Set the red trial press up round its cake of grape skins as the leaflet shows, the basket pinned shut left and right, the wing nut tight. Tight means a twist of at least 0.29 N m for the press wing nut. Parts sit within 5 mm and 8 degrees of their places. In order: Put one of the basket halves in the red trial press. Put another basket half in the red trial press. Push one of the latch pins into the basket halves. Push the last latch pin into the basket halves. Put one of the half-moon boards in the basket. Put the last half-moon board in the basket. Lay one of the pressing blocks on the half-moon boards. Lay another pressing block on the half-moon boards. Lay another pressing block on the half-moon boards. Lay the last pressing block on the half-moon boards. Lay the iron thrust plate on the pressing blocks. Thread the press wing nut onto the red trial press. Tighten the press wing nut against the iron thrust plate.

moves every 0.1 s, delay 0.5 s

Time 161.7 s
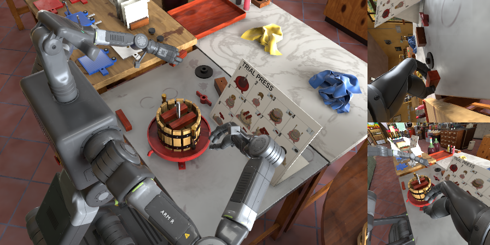C551 R518723411434574511517500599013t515533624i524561625m506561626r490540566l479539560e510706317 L485784581544567560419500559023t515474624i524436626m506435625r490457556l478458551e380718542

L497474459499521500500
L498474458499521500500e494492501
L497474456499521499500e496490502
L498474455499521499500
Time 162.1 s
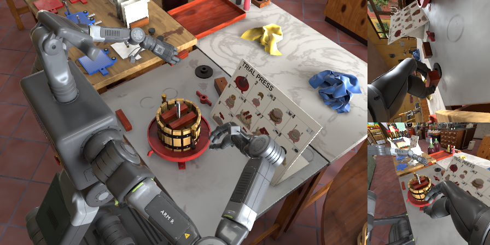C551 R518723411434574511517500599013t515533624i524561625m506561626r490540566l479539560e510706317 L485774570556567549434500575023t515474624i524436626m506435625r490457556l478458551e375716542

L497474455499521500500
L498473454500521500500
L498473454500521500500
L499474453499521500500
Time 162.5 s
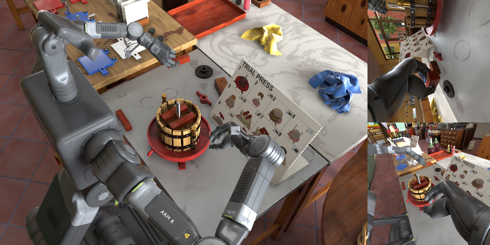C551 R518723411434574511517500599013t515533624i524561625m506561626r490540566l479539560e510706317 L484764553568567531458501591023t515474624i524436626m506435625r490457556l478458551e371713542

L498474453499521500500
L498474454499520500500
L499475454499520500500e519497503
L499476454499521500500e523497503
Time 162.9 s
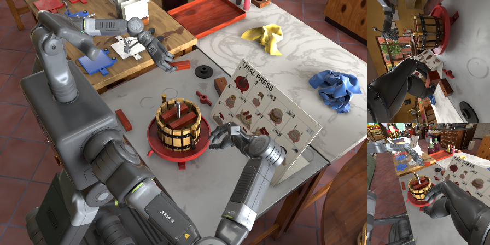C551 R518723411434574511517500599013t515533624i524561625m506561626r490540566l479539560e510706317 L483754535574566511484501599023t515474624i524436626m506435625r490457556l478458551e371710543

L499476454499521500500e526497503
L499476456499521500500e528498502
L499477456499521500500
L499478457499521500500
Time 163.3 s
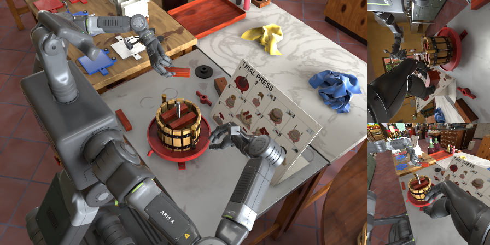C551 R518723411434574511517500599013t515533624i524561625m506561626r490540566l479539560e510706317 L482744516574566490512502599023t515474624i524436626m506435625r490457556l478458551e375710544

L499480458499520500500
L500481460499520500500
L500483461499521500500e541498494
L500488464500521500500e539497493
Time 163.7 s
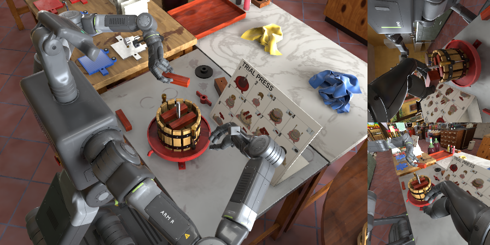C551 R518723411434574511517500599013t515533624i524561625m506561626r490540566l479539560e510706317 L482735497568566469539503592023t515474624i524436626m506435625r490457556l478458551e385709545

L499501469499519500500e534502491
L499515476499516500500
L499531487499509500500
L499540495
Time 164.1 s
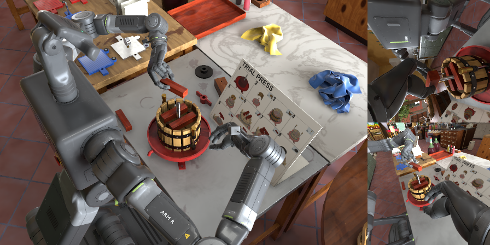C551 R518723411434574511517500599013t515533624i524561625m506561626r490540566l479539560e510706317 L481727480557566451563503578023t515474624i524436626m506435625r490457556l478458551e398709544

L498540500e498517496
L498532501e497511498
L499518501e498506499
hold
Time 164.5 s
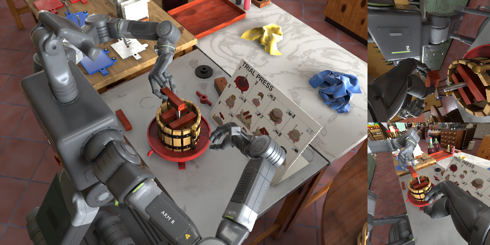C551 R518723411434574511517500599013t515533624i524561625m506561626r490540566l479539560e510706317 L481730468543565438580504560023t515474624i524436626m506435625r490457556l478458551e412710540

hold
hold
hold
hold
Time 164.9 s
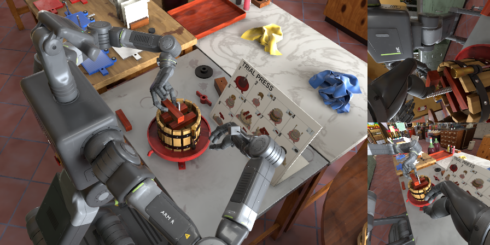C551 R518723411434574511517500599013t515533624i524561625m506561626r490540566l479539560e510706317 L481744468543565437580504559023t515474624i524436626m506435625r490457556l478458551e412716539

hold
hold
hold
L498499501
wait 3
L498501501502501500500
L498503502503502499500
L498505501
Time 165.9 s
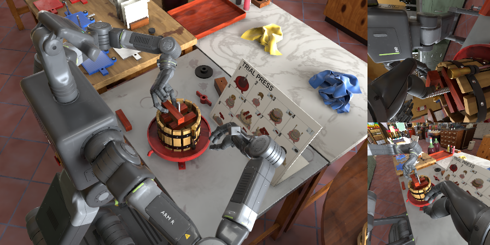C551 R518723411434574511517500599013t515533624i524561625m506561626r490540566l479539560e510706317 L481745468543565438580504560023t515474624i524436626m506435625r490457556l478458551e412717538

L498508501
L498509501
L498509501
L499508501
L499508500
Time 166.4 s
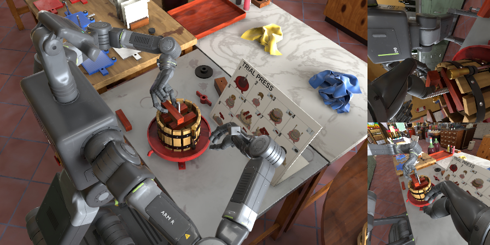C551 R518723411434574511517500599013t515533624i524561625m506561626r490540566l479539560e510706317 L481745468542566438581503559023t515474624i524436626m506435625r490457556l478458551e412717539

L499506500
hold
L499501501
hold
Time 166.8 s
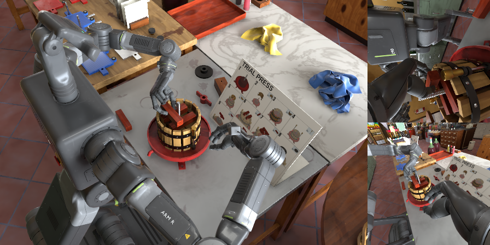C551 R518723411434574511517500599013t515533624i524561625m506561626r490540566l479539560e510706317 L480749468542567439581502558023t515474624i524436626m506435625r490457556l478458551e411718538

hold
hold
Rt500494500i500505500m500506499 Lt501492499i499504499m500504499
Rt500489500i500511500m500512499 Lt500501500i500501500m500501500
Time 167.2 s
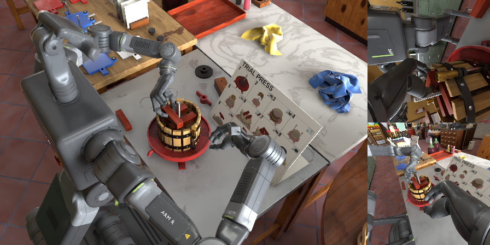C551 R518723411434574511517500599013t515533624i524561625m506561626r490540566l479539560e510706317 L480752468542567439581502558023t515474624i524436626m506435625r490457556l478458551e411720538

Rt500487500i500513500m500513500 Li500499500m500499500
Lt500501500i500498500m500498500
Lt500501500i500498500
L499496500
Rm500501500 L499484500
L498471501501499500500t500499500i500498500m500499500r500502502l500501501e502485504
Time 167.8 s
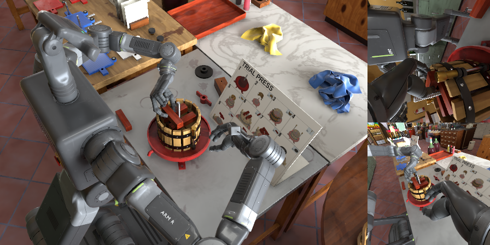C551 R518723411434574511517500599029t515525624i524569625m506569625r490540566l479539560e510706317 L480752468542567439581502558025t515476625i524435626m506435626r490457556l478458551e411720538

L496466503504495503500r500501504e499478507
R497498502 L493468505507490505500t500498500l501503503e493475509
R490494509499503499500 L491475507509486508500r500501502l501502506
R480489517498506497500 L490482510510484509500r500501505
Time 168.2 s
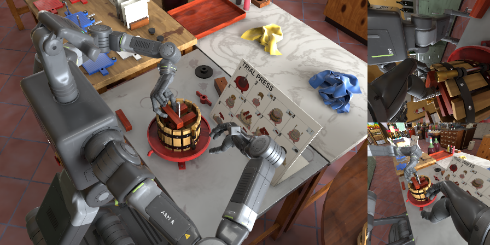C551 R518723411434574511517500599041t515519624i524575625m507575625r490540566l479539560e510706317 L480751468542567439581502558028t514477625i524433626m506433626r490457556l478458551e411720538

R470489526497509496500 L489487511509484510500i500501500
R464493533497510495500 L489489512509484510500r500500504l500500502
R459497537497510496500 L489490512508484510500l500500502
R457500539497510496500 L489491512508484511500r500500502
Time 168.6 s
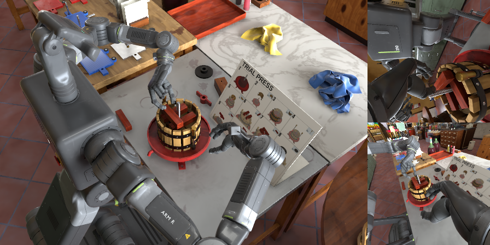C551 R518723412434574511517500599042t515518624i524575625m507576625r490540566l479539560e510706317 L479739470544572447576501565028t515475625i524432626m506432626r490458560l478460553e411713540

R457503540497510496500 L489492512507484512500
R458506540497510496500 L489492513506485512500e491483503
R458509540497510497500 L490493513506485512500e491483503
R458510540497510497500 L490493514505484512500
